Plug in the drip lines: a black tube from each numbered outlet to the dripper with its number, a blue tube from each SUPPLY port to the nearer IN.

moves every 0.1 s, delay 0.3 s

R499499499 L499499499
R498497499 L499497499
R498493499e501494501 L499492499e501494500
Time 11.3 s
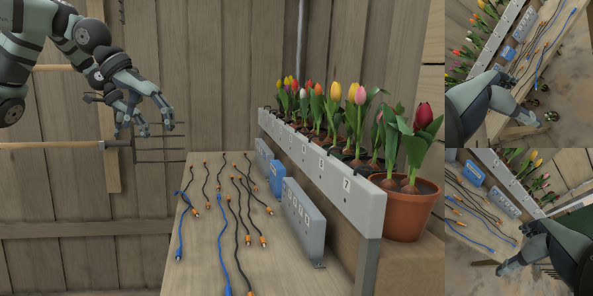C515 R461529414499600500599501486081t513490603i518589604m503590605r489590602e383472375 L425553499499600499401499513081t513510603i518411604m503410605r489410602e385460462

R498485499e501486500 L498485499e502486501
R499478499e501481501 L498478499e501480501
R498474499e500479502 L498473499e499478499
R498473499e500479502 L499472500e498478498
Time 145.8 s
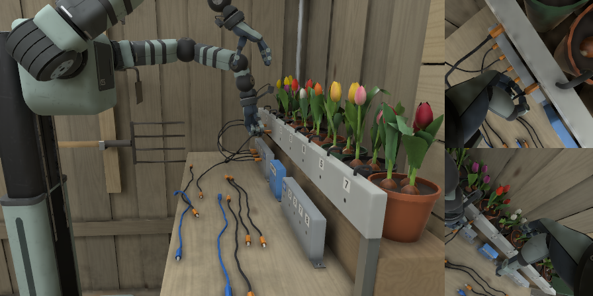C515 R523497499499600500600501505081t513490603i518589604m503590605r489590602e460445444 L535560528533565432513425435000t514471590i516454592m506464562r492466555e465482563

L507496498t502488494i502510493m500500498r500500498
L508496498t503481490i503515488m500500497
L510496498t504480488i504518485r500500497
L512495499m500500497
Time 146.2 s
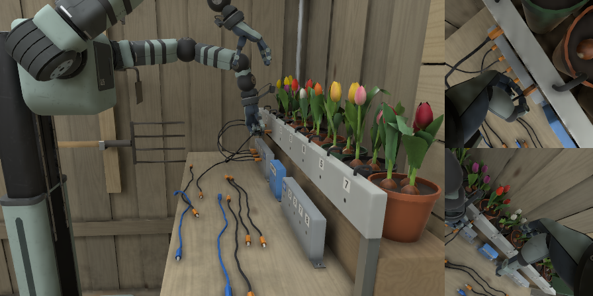C515 R522497499499600500600501505081t513490603i518589604m503590605r489590602e460445444 L536560528533565432513425435000t514472591i516456592m506464562r492466555e465482561

L514495499r500500498
L516494499m500500497r500500498
L517494499t505483490r500500498
L514494498500500498500
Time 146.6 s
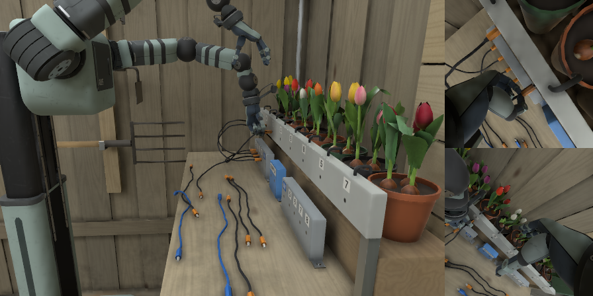C515 R522496499499600500600501505081t513490603i518589604m503590605r489590602e460445445 L537560528532566432514426435000t513468589i516455592m506464559r492466552e467483558

Lm500500497r500499498
hold
hold
Rm500499500 Lm500499499r500499498
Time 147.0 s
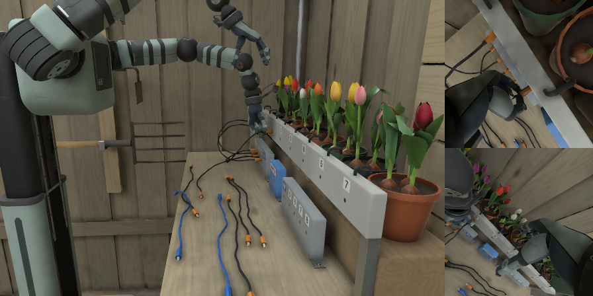C515 R521496499499600500600501505081t513490603i518589604m503590605r489590602e460445445 L539559528532566432515426435000t511467589i515454593m506464556r492466550e468483556

Ri498500500m500487500r500493501
Ri497500500m500460488r500468497
Ri496500500m501454471r501447475
Ri497500500m502466461r502456458
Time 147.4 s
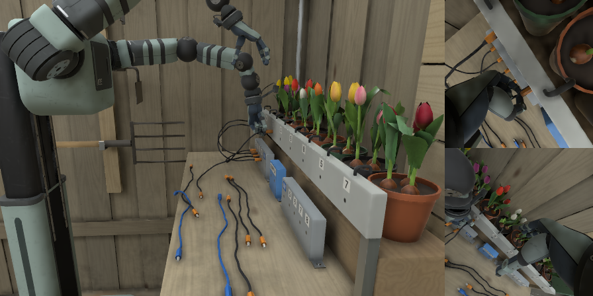C515 R522496499499600500600501505081t513490603i518589604m503589605r489590602e460445445 L539559528532566432515426435000t511467589i515454593m506463553r492465547e468483555

Rm502486470r501479463
Rr501496480
hold
Rr500500495
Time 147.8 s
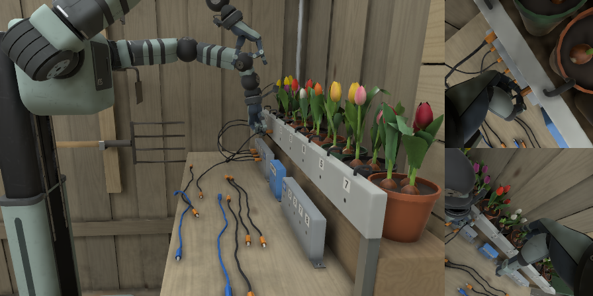C515 R522496499499600500600501505061t513490603i513589604m505539571r491534570e460445445 L539559528532566432516426435000t511467589i515454593m506463553r492464547e468483555

R503505496t500503501i500497501 L512495498t505486492i504517487r500500501
R502512490498500500500t500507501i500494501e500499494 L510496498t504496498i502507494m500500503r500501504
R502521481496501500500t500509499i500491498e500496489 L507497499t503507501i499494498m500502506r500501504
R500530473494501500500t500510494i500490493e500494485 L505498499t503511503i499490499m499501507r500501505
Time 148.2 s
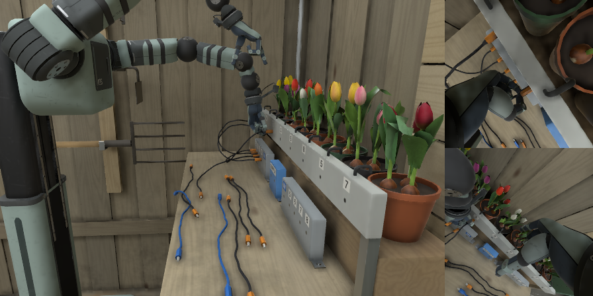C515 R522496499499600500600501505061t513490603i513589604m506537563r491534557e460445445 L539559528532566432515426435000t511467589i515454593m506463553r492464547e468483555

R499537467493502500500t500510489i500491489e502495484 L502499500t503512504i498489500m499500505r500501505
R496540464493502500500t500510488i500491489 L495501499t502507501i499493500m500499504r500501504
R494539463493502499500t500510491i500491493 L489497502t501502499i500498500
R493539463492501499500t500510496i500491497 L487492505i500501500
